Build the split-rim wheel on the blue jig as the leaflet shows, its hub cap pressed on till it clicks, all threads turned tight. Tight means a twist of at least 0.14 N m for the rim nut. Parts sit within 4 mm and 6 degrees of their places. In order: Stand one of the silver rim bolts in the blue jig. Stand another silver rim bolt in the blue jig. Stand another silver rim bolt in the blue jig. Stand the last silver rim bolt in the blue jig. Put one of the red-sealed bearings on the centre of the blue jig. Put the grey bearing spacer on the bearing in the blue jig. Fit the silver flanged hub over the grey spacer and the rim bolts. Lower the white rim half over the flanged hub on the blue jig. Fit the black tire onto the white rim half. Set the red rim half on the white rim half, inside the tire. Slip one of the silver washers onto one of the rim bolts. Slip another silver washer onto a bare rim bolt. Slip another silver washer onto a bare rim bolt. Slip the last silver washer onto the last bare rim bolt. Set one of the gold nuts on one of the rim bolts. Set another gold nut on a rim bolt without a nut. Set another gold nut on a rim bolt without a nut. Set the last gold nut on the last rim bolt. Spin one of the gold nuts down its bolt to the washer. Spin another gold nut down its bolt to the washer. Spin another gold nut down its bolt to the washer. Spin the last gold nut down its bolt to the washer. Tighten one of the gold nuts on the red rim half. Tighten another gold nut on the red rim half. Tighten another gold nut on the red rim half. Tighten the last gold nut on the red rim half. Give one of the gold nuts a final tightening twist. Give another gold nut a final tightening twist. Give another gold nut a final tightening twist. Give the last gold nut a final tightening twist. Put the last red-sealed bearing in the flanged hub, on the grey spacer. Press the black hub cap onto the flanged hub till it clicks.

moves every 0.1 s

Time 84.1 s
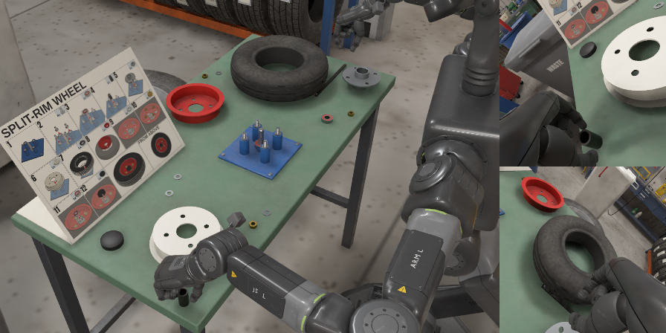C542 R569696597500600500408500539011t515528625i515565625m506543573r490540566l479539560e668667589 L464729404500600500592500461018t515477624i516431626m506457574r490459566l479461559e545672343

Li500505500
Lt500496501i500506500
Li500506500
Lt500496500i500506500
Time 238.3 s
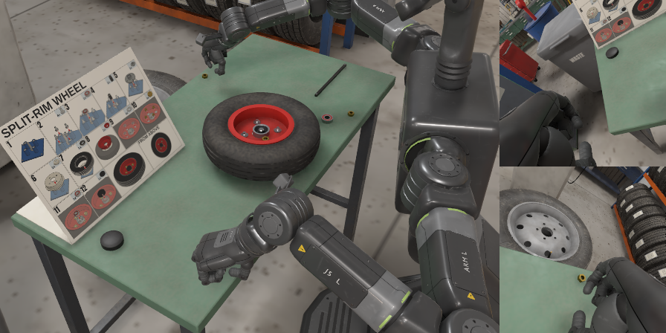C542 R470721604501600499446501584014t518526606i517567608m507544574r490540566l479539560e562655592 L487695390500600500597500476009t518470606i518435608m506457574r490460566l478461559e569667336

R480512547501517500500
R480511543501516501500
R485517534501513501500
R491524521501508501500
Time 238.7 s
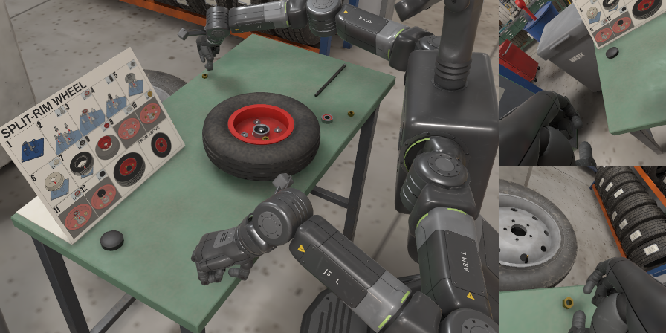C542 R463728620501600499466501594014t518526606i517568608m507544574r490540566l479539560e549663582 L486695390500600500597500476009t518470606i518435608m506457574r490460566l478461559e569667336

R496521510501504501500
hold
hold
hold
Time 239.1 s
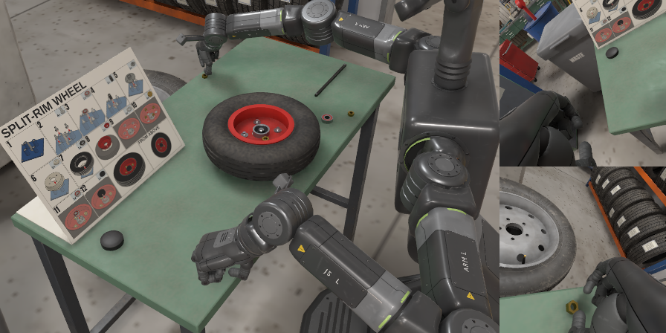C542 R462732622500600500468500595014t518526606i517568608m507544574r490540566l479539560e546668579 L486695390500600500597500476009t518470606i518435608m506457574r490460566l478461559e569667336

R500499500500500500500
hold
hold
R501509500
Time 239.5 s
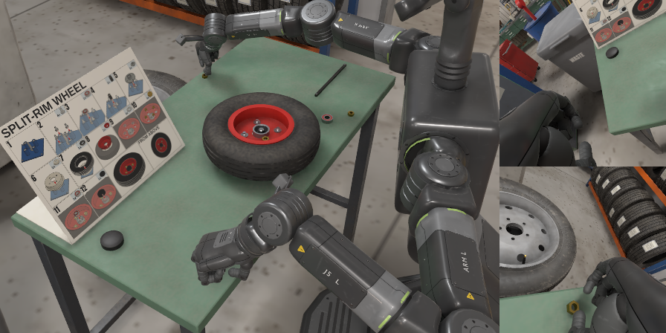C542 R462732622500600500468500595014t518526606i517568608m507544574r490540566l479539560e546668579 L486695390500600500597500476009t518470606i518435608m506457574r490460566l478461559e569667336

R501518499
R501519499
R501512500
R501505500
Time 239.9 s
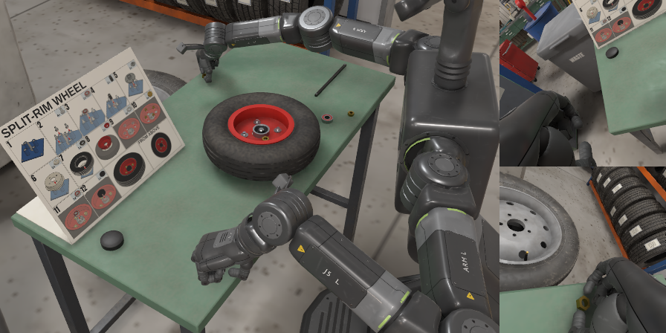C542 R462739621500600500468500595014t518526606i517568608m507544574r490540566l479539560e545672577 L486695390500600500597500476009t518470606i518435608m506457574r490460566l478461559e569667336

R501501500
hold
Rt500505500i500495500
hold
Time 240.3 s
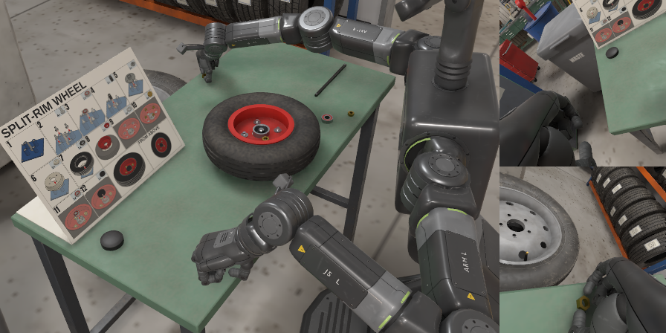C542 R462739621500600500468500595011t518529606i517565607m507544574r490540566l479539560e545672577 L486695390500600500597500476009t518470606i518435608m506457574r490460566l478461559e569667336

Ri501495500
Ri501496501
Rt500501500i501496501
Rt500502500i500496500
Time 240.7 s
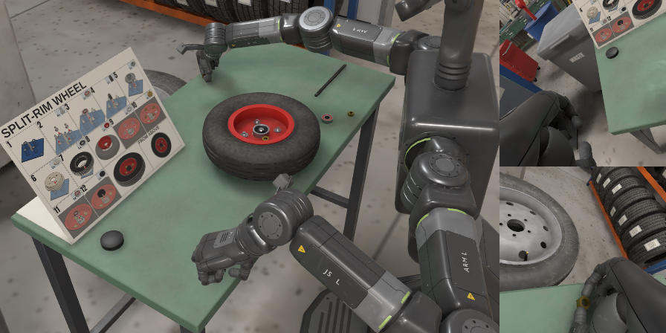C542 R462739621500600500468500595006t518531607i519561608m507544574r490540566l479539560e545672577 L487695389500600500597500476009t518470606i518435608m506457574r490460566l478461559e569667336

Rt500500499i500499499m500500499
Rt500502498i500498498m500500497r500500497l500500497
Rl501500497
Rt500504499i500496499m500500497r500500497
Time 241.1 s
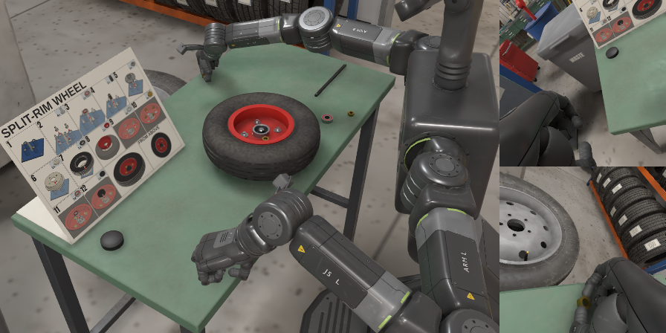C542 R462739621500600500468500595005t518532606i518561607m507544572r490540563l479539557e545673577 L486695390500600500597500476009t518470606i518435608m506457574r490460566l478461559e569667336

Rt500503499m500500497r500500497l501501498
Rm500500497l500500498
Rm500500497r500500497l500500498
R502498500t500502499m500500497r500500497l500500498
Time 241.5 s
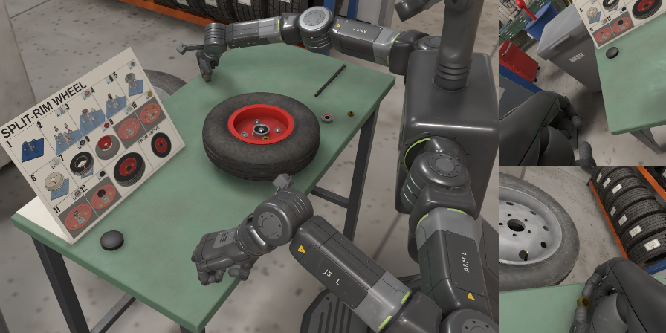C542 R462739621500600500468500595005t518532606i518561607m507544568r490540560l479540554e545672577 L486695389500600500597500476009t518470606i518435608m506457574r490460566l478461559e569667336

R503486494
R506473486500501500500m500500497r500501498l500501498
R511470471500502500500
R515476459500502500500e516471515
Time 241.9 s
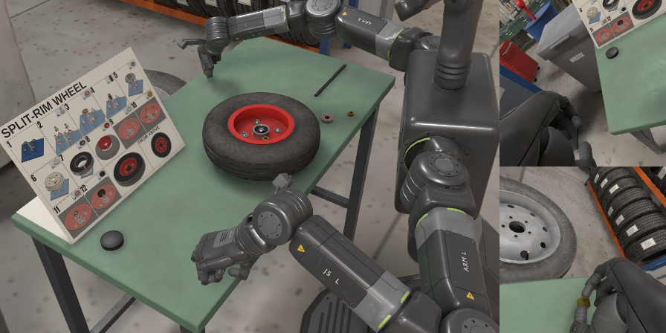C542 R465730613500600500469500595005t518532606i518560608m507544564r490541558l479541552e549665582 L486695390500600500597500476009t518470606i518435608m506457574r490460566l478461559e569667336

R517480452499503500500m500501500r499502499l500501500e513473510
R517481452499503500500
R517482452499503499500
R517482452499503499500
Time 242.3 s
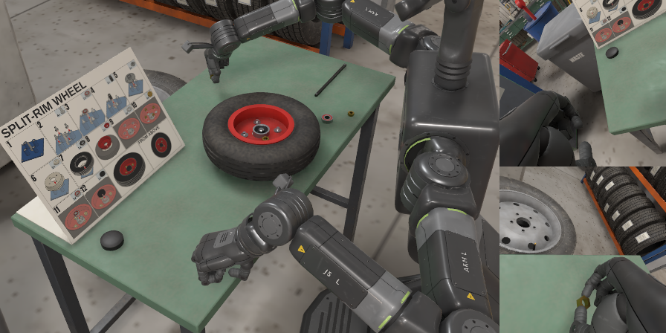C542 R471722593500600500473500596005t518532606i518560608m507545565r490542557l478541552e554655586 L486695389500600500597500476009t518470606i518435608m506457574r490460566l478461559e569667336

R516482452499503499500
R516481452500503500500
R517481452500503500500
R517482452499503499500
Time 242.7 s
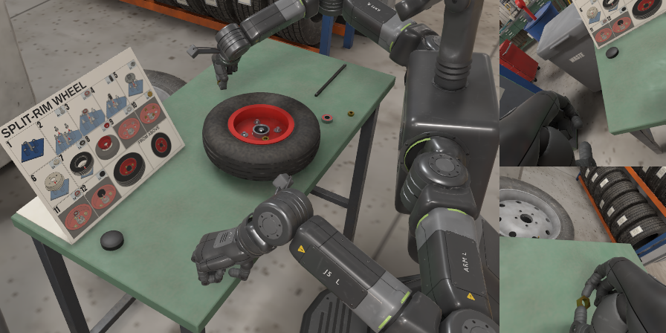C542 R478715573499600501477499597005t518532606i518560608m507545565r490542557l478541552e553649584 L486695389500600500597500476009t518470606i518435608m506457574r490460566l478461559e569667336

R516482451499503499500
R516482452499503499500
R516481451
R517481452499502499500e488485480
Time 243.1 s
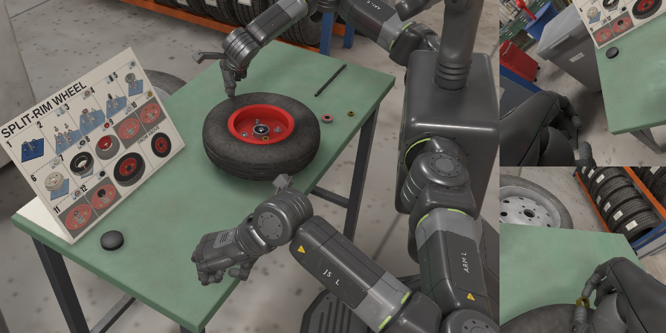C542 R485707552499600500481500598005t518532606i518560608m507545565r490542557l478541552e550644578 L486695389500600500597500476009t518470606i518435608m506457574r490460566l478461559e569667336

R517482451499503499500e488478475
R517482452500503500500e488473469
R517486452500503500500e490471466
R517493453499503499500e488480466
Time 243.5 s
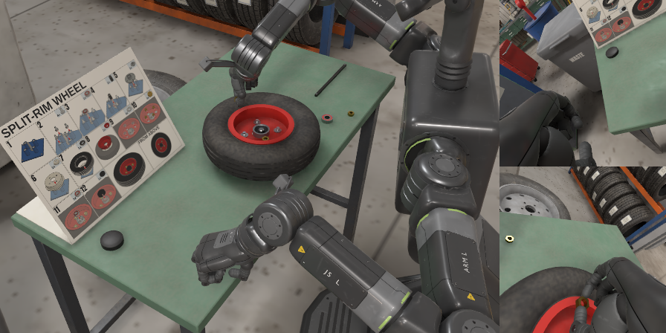C542 R492701532499600501485499599005t518532606i518560608m507545565r490542557l478541552e545634566 L487696389500600500597500476009t518470606i518435608m506457574r490460566l478461559e569666336

R512513465499503499500
R508533477
R504543490
R502537497
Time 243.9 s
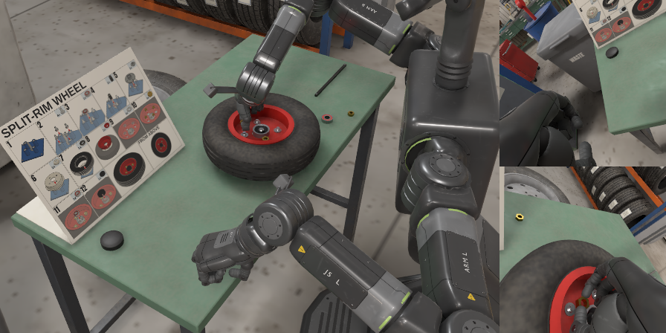C542 R495714523500600500487500599005t518532606i518560608m507545565r490542557l478541552e539637559 L487695389500600500597500476009t518470606i518435608m506457574r490460566l478461559e569666336

R501521500
R501508501
hold
hold
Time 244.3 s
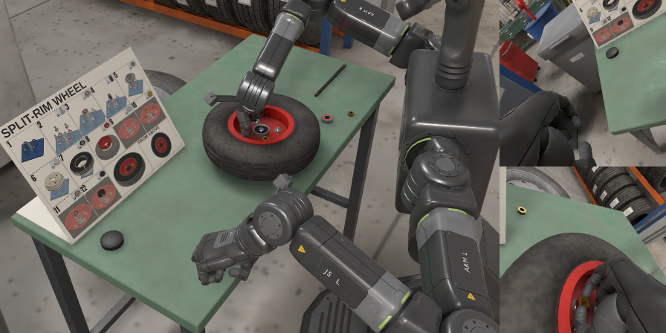C542 R495718523500600500487500599005t518532606i518560608m507545565r490542557l478541552e538641559 L487695389500600500597500476009t518470606i518435608m506457574r490460566l478461559e569666336

hold
R501500501
R502501502
R502503502
R501504502
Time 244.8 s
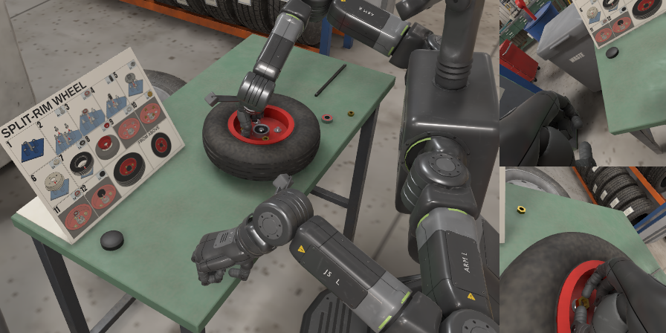C542 R495719523500600500487500599005t518532606i518560608m507545565r490542557l478541552e538641559 L487695389500600500597500476009t518470606i518435608m506457574r490460566l478461559e569666336

R501502501
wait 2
Rt500501500i501498499
Rt500500501i500499500
Rt500499500i500501500
Rt500498500i499502500
Rt500497500i500503500
Ri500502500
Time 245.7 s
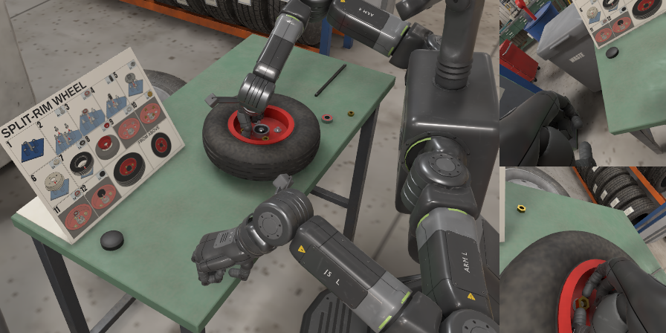C542 R495720523500600500487500599009t518529607i518563608m507545565r490542557l478541552e537641559 L487695389500600500597500476009t518470606i518435608m506457574r490460566l478461559e569666336

Rt500499500i500502500m500500501r500499501l500499501
Rm500499505r500498503l501498503
Rm500499507r501497504l500499503
Rm500499507r500499506
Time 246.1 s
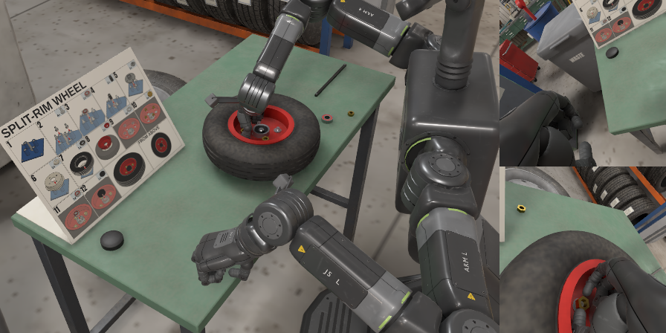C542 R495720523500600500487500599010t518529607i518564608m507544571r490540561l478540555e537641559 L487695389500600500597500476009t518470606i518435608m506457574r490460566l478461559e569666336

Rl500500502
Rr500501503
Rm499500501r500500502l500500502
hold
Rr500500501l500500502
R500496501l501500501
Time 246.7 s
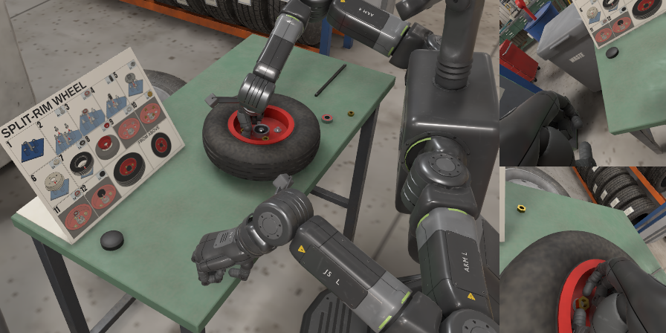C542 R495720523500600500487500599010t518529607i518564608m506543574r490540566l478540558e537641559 L487695389500600500597500476009t518470606i518435608m506457574r490460566l478461559e569666336

R499482502
R497468503500499500500l501499501
R490466507501495499500
R482476512502490498500i500501500
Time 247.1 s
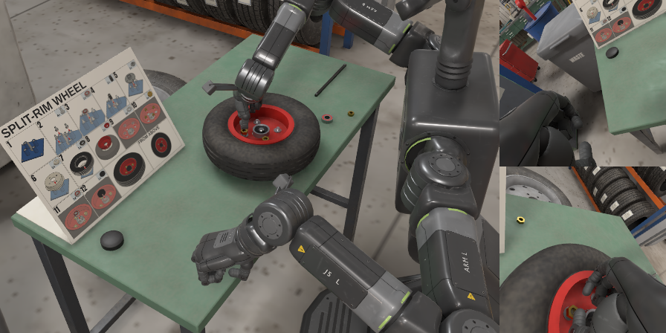C542 R493709525501600501484500599010t518529607i518565608m506543574r490540566l479539559e540636560 L487695389500600500597500476009t518470606i518435608m506457574r490460566l478461559e569666336

R474488516502485497500
R470496519502483497500t500499500
R468501520503482497500
R468502520503482497500i499501500
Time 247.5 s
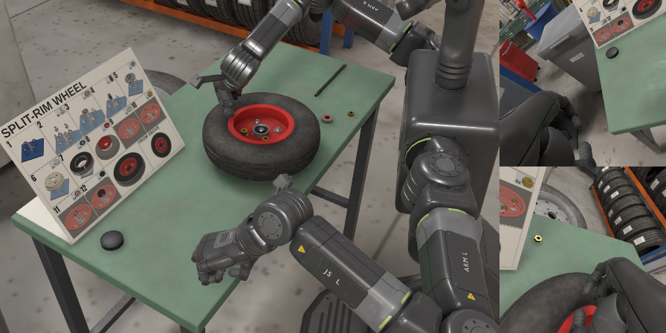C542 R481707532505600504462498592011t518528607i518565608m506543574r490540566l479539559e541637562 L486695389500600500597500476009t518470606i518435608m506457574r490460566l478461559e569666336

R468502520503482497500
R467502520502482498500t500499500
R467502520502483498500t499499500
R468502521503483498500i500501500
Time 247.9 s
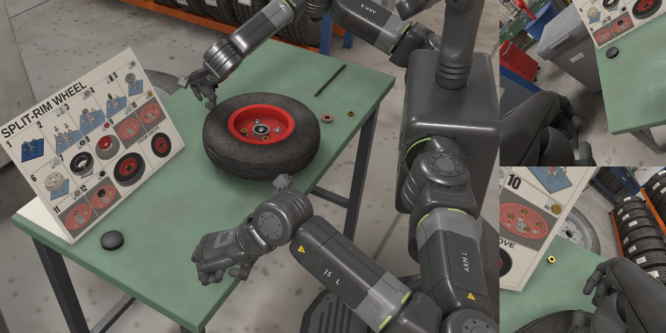C542 R467708540508599510440497580013t518527607i517566608m506543574r490540566l479539559e540640562 L486695389500600500597500476009t518470606i518435608m506457574r490460566l478461559e569666336

R468503520503482497500
R468503520502482497500t500499500
R468503520502482498500
R470504518503482498500i500501500
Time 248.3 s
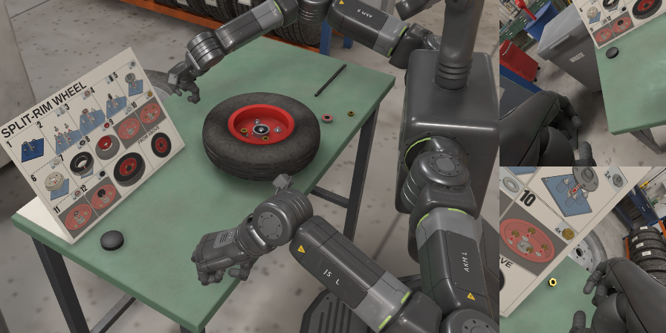C542 R455709548510598515423499564014t517527607i517567608m506543574r490540566l479539559e538645562 L486695389500600500597500476009t518470606i518435608m506457574r490460566l478461559e569666336

R473508516503482498500
R477514513502483498500
R482529511501489499500
R487541508
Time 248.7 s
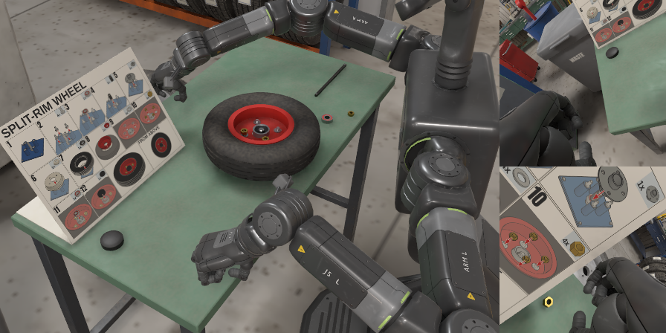C542 R444713554510597521410500544015t517526607i517568608m506543574r490540566l479539559e535653559 L486695389500600500597500476009t518470606i518435608m506457574r490460566l478461559e569666336

R493545505
R498538502
R501523500
hold
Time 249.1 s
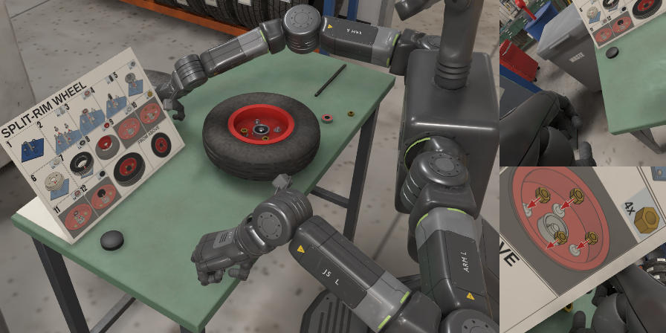C542 R441731556510597521409500542015t517526607i517568608m506543574r490540566l479539559e532662557 L486695389500600500597500476009t518470606i518435608m506457574r490460566l478461559e569666336

hold
hold
hold
R502510500500499500500
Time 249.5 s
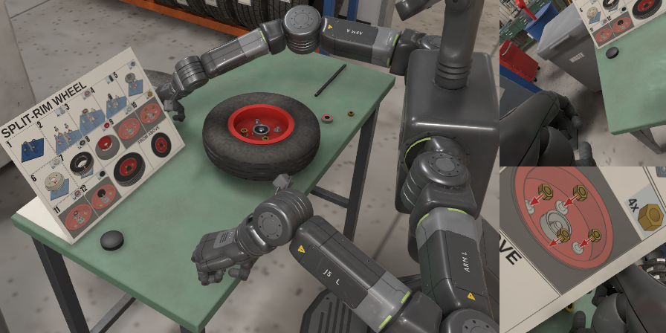C542 R441731556509597521409500542015t517526607i517568608m506543574r490540566l479539559e532662557 L486695389500600500597500476009t518470606i518435608m506457574r490460566l478461559e569666336

R502520500
R502520500
R501512500
hold
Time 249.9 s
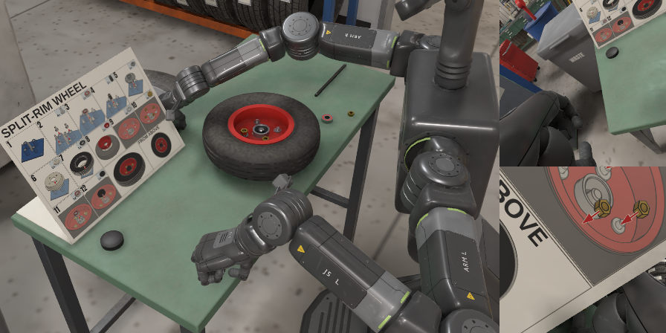C542 R441738556509597521409500542014t517526607i517568608m506543574r490540566l479539559e532666556 L486695389500600500597500476009t518470606i518435608m506457574r490460566l478461559e569666336

R502501500
hold
Rt500505500i500495500
hold
Ri500495500
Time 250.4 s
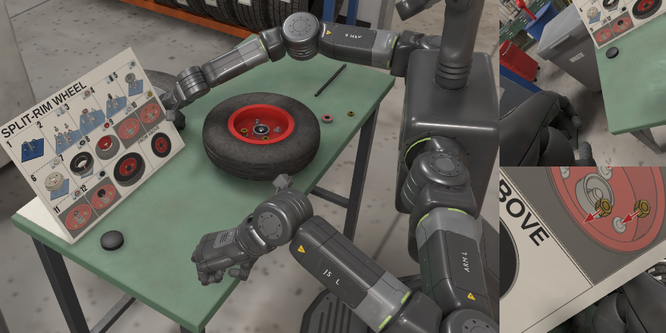C542 R441738556509597521409499542009t517530607i518565607m506543574r490540566l479539559e532666556 L486695389500600500597500476009t518470606i518435608m506457574r490460566l478461559e569666336

Ri500495501
Rt500501500
Rt500502500i500495501
Rt500500499i500499500
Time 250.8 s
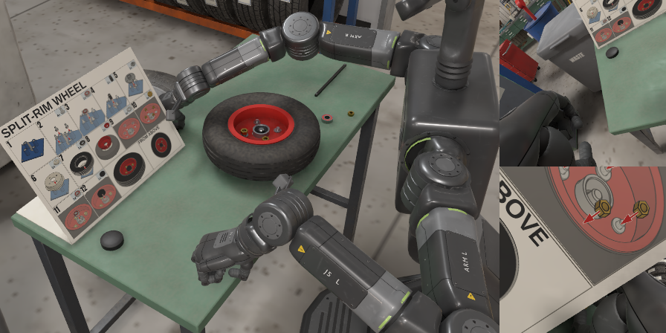C542 R441738556509597521409499542006t517531607i518561608m506543574r490540566l479539559e532666556 L486695389500600500597500476009t518470606i518435608m506457574r490460566l478461559e569666336

Rt501501498i501498498m500500499r500500499l500500499
Rt501502498i501497498m501500497r500500497l500500497
hold
Rt500503499i500496499m500500497r500500497l501500497
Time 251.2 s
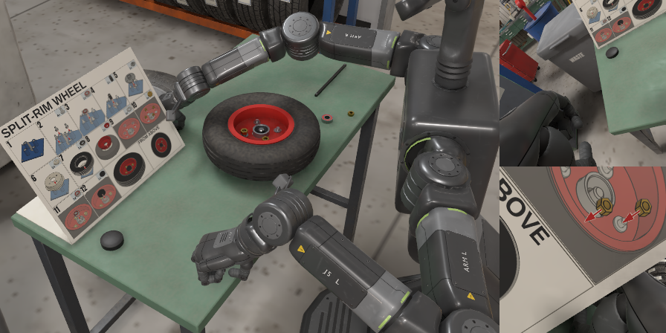C542 R441738556509597521409500542005t518532606i519560607m506543572r490540564l479539557e532666556 L486695389500600500597500476009t518470606i518435608m506457574r490460566l478461559e569666336

Rm500500497r500500497
Rm500500497r500500497l501501498
Rm500500497r500500497l500501498
hold
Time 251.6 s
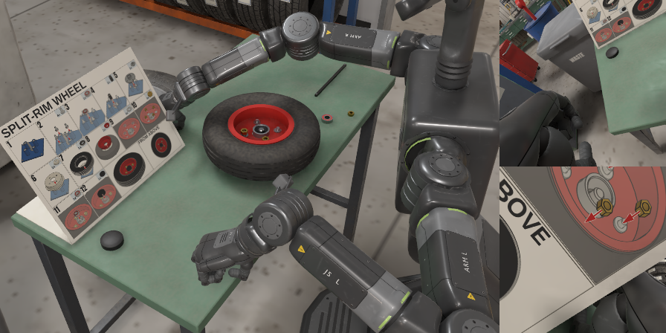C542 R441738555509597521409500542005t518532606i518561607m507543567r490540560l479540554e532666556 L486695389500600500597500476009t518470606i518435608m506457574r490460566l478461559e569666336

R501498501m500501498r500501498l500501498
R501483501
R502466501t500501499m500501498l500501499
R505451500500500500500i501497499m500501500r499502500
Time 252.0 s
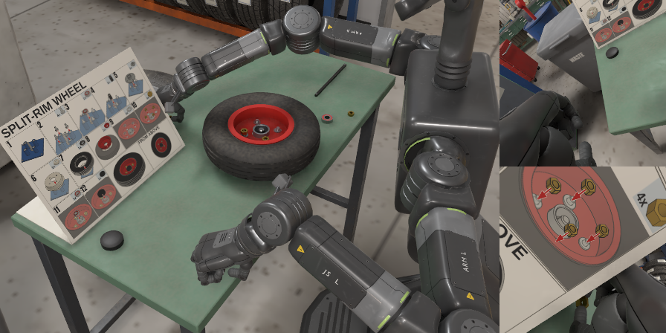C542 R441732556509597521409500542005t518532606i518561608m507544565r490541558l479541552e533663557 L486695390500600500597500476009t518470606i518435608m506457574r490460566l478461559e569666336

R511449498500499500500m500500501r499501501l500500501e509463511
R523456494500494500500m500499502l500499502e517462522
R536467491500488499500t499500500i500497499m500499502r500500501
R546476488500485499500t499501500
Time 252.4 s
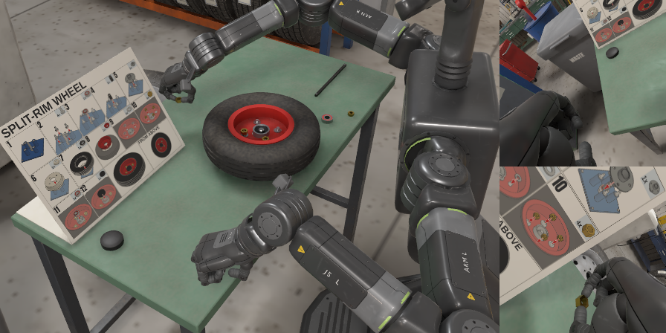C542 R452713552507597523405500531005t518532606i518560608m506544567r490542560l478540554e540648567 L486695389500600500597500476009t518470606i518435608m506457574r490460566l478461559e569666336

R552485487500484500500
R554489486500484500500t500503499i501495499m500500499r500500499
R553490486499484499500i501495498l501501499
R553489485499485499500t500504498m500501498r500501498
